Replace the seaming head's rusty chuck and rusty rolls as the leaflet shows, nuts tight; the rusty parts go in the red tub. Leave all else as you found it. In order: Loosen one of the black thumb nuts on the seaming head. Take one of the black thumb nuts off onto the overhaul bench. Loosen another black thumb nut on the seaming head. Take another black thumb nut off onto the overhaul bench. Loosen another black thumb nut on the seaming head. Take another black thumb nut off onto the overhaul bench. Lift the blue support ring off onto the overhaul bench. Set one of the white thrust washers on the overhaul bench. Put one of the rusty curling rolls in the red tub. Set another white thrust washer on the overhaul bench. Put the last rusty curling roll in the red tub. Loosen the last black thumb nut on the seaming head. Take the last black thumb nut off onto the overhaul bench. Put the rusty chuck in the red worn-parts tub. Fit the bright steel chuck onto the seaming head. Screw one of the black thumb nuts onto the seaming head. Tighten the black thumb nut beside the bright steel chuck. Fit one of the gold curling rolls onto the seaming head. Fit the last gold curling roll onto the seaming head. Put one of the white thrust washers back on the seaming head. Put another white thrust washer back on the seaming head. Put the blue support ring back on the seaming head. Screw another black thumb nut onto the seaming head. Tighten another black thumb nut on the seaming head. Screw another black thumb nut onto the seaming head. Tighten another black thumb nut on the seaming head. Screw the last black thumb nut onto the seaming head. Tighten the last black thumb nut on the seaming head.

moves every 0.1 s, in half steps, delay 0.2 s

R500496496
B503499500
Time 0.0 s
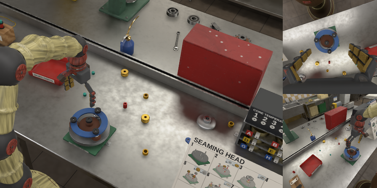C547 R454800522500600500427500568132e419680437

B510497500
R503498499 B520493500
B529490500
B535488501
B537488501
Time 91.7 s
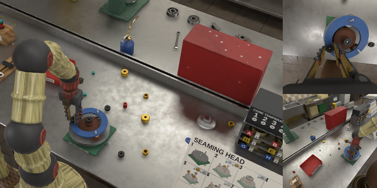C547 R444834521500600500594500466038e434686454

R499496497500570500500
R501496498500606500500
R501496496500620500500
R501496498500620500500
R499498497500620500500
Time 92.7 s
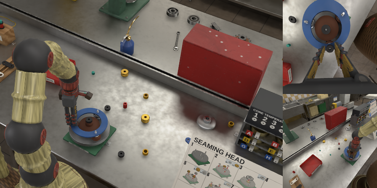C547 R444834522500600500467500406037e434686454

R499496497500622500500
R499496497500620500500
R499498497500620500500
R501498496500622500500
R501498496500622500500
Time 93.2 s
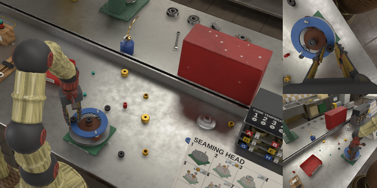C547 R444834522500600500402500481037e434686454

R501496498499620502500
R499496497499620502500
R499496497500622500500
R500498496500622500500
R500496496500620500500
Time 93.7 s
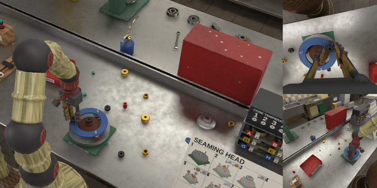C547 R444834522500600500427500568037e434686454

R501496496500620500500
R501496498500596500500
R501498498500552500500
hold
hold
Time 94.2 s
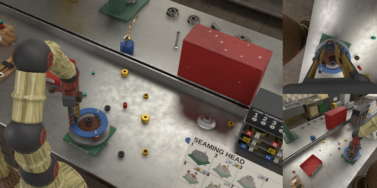C547 R444834522500600500522500597037e434686454

hold
R499496497500500500482
hold
hold
hold
hold
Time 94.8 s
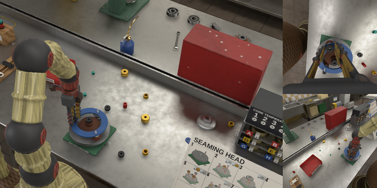C547 R444834522500600500525500597035e434686454

hold
hold
hold
R501498498502474501500
R501496498502430501500
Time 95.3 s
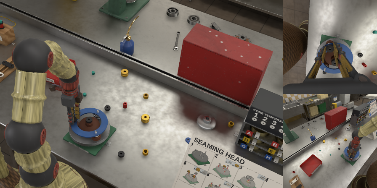C547 R444834521500600499525501597027e434686455

R501496498503394499500
R501496498503380499500
R501496498502380501500
R501496498502380501500
R501496498502378501500
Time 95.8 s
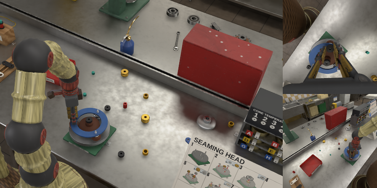C547 R444834521500600500455500589027e434686454

R499494497502378501500
R499494497502380501500
R499494497502380501500
R499494497502378501500
R500494496501378503500
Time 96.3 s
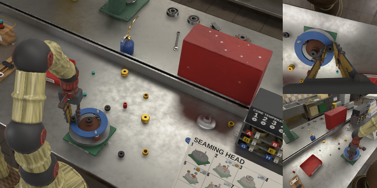C547 R444834522501600500400501506027e434686454

R500494496499378502500
R501492496500380500500
R501492496500380500500
R501492496500378500500
R501492496500378500500
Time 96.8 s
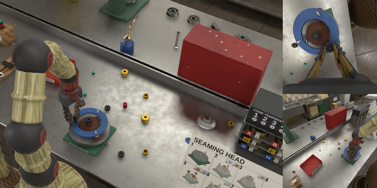C547 R444834522500600500437500423027e434686454

R501492496500378500500
R501492496500380500500
R501492496500378500500
R501490496500378500500
R501492496500378500500
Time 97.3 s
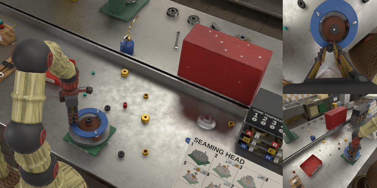C547 R443834522500600500545500411027e434686453

R501496496500404500500
R501498496500448500500
hold
hold
hold
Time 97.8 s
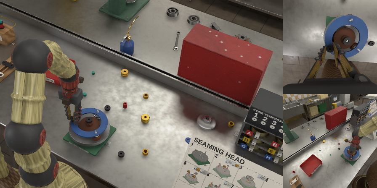C547 R444833522500600500594500466027e434685453

R501478498501506498500
R497458503501514498500
R480448524500534500500
R458460546500554500500
R441478569500564500500
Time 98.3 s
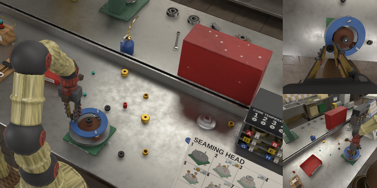C547 R442827523500600500590500456027e433684450

R434494579500564500500
R434506579501566503500
R437518572501570503500
R454548551501572503500
R471578529502572501500
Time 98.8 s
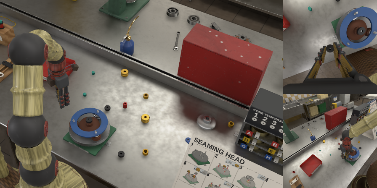C547 R427826542501600499552499415027e428688464

R489600511504570501500
R497600501504564501500
R500592494502556501500
R500576494502546501500
R501554496503530499500
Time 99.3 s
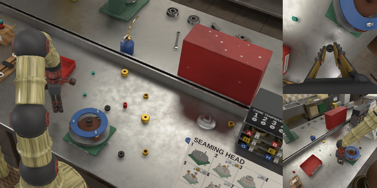C547 R422847547500600500503500400027e426696478

R502536494503516499500
R501522496500506500500
R500516496
R501508498
hold
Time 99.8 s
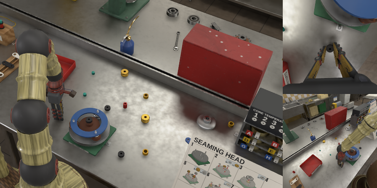C547 R423859546500600500483500401027e426704487

hold
R501504498500500500523
Re498498516
hold
hold
Re498496510
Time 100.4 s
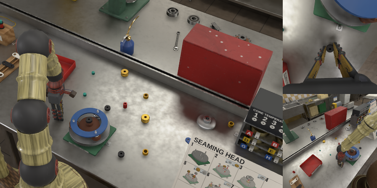C547 R423859546500600500483500401028e426704488

hold
hold
hold
R500486496
R500466496502502501500
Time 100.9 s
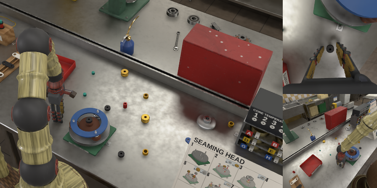C547 R423859547500600500483500401050e426703488

R501440498502510501500
R501416498500524500500
R501400498500538500500
R501388498500546500500
R517394490498552499500
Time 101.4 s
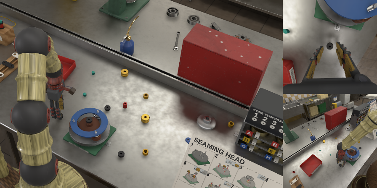C547 R423847546500600501473500404050e426695478

R540404479498556499500
R569432467497558501500
R590462458499556502500
R602488450498552499500
R604496449498550499500
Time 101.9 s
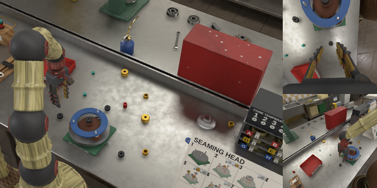C547 R430826543500600501436501423050e430687465

R604498449498548499500
R604498449499548497500
R604498449499548497500
R604498449499548497500
R596506452499548497500
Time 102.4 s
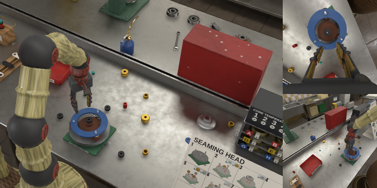C547 R458825531499600501408499460050e439684456

R581524457499548497500
R557538469499540497500
R528546483499524497500
R509540495499510497500
R499534497
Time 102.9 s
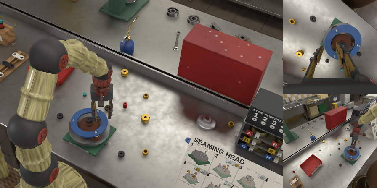C547 R478830522499600501400499497050e446686457

R499520497
hold
R501500496
hold
hold
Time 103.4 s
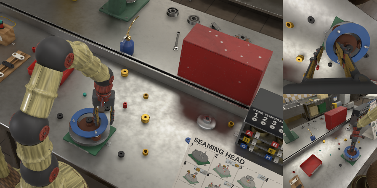C547 R478837522500600500400500500050e447688461

R499498497500500500474
hold
R500496496
hold
hold
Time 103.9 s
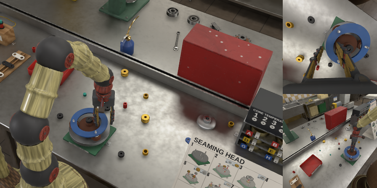C547 R478837522500600500400500499050e447688461

hold
hold
hold
hold
hold
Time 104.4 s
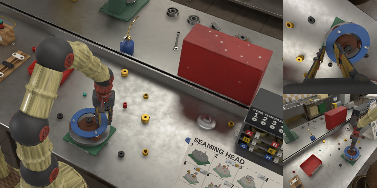C547 R478837522500600500400500500033e447688461

hold
hold
R501476498
R498454499
R488436502
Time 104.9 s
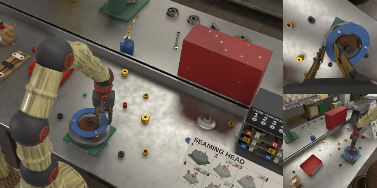C547 R478837522500600500400500500033e447688461

R474434507
R441454520
R410478531
R391496537
R388498538
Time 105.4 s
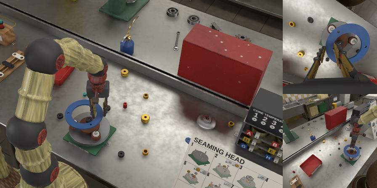C547 R467825525501600500400501500033e440684454

R390496538
R391496537
R391496537
R389496536
R389496536
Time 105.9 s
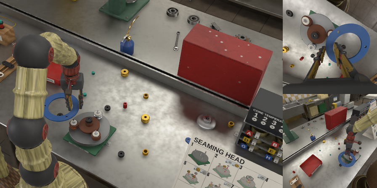C547 R440825535502600500400502500033e432685458

R389496536
R391498537
R393504537
R406532532
R424562524
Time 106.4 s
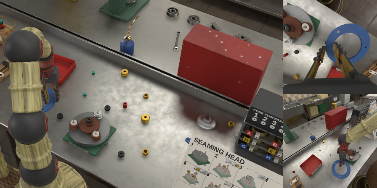C547 R412825544501600500400501500033e423687466

R454590512
R481602505
R499604497
R504592495
R501568496
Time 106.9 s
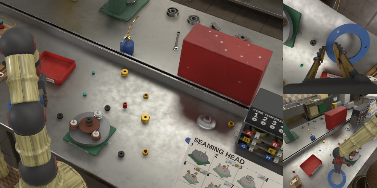C547 R401847548501600499400501500033e416698482

R499544497
R499526497
R501518496
R501510496
hold
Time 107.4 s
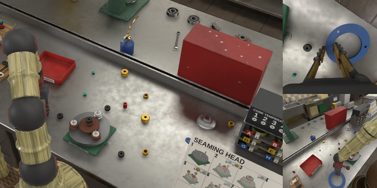C547 R401859548500600500400500499033e415704488

hold
R501502496500500500510
R501502496500500500507
hold
hold
hold
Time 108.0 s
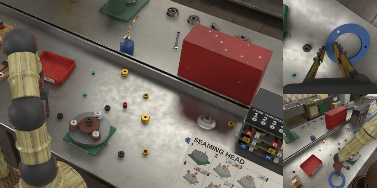C547 R401859548500600500400500499037e415705489

hold
R499490497
R499468497500498500500
R499438497500494500500
R501410496500490500500
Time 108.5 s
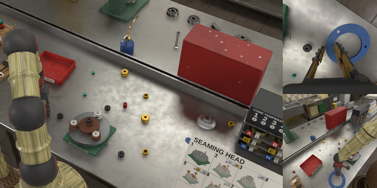C547 R401857548500600500400500499040e415704487

R502392494500488500500
R504386495500486500500
R518396488500484500500
R541410473498482499500
R567436455498482499500
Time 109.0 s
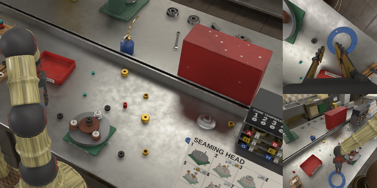C547 R403833547500600501401500488040e419692472

R584464445498484499500
R593488438498486499500
R595498439498486499500
R595498439499486497500
R595498439499486497500
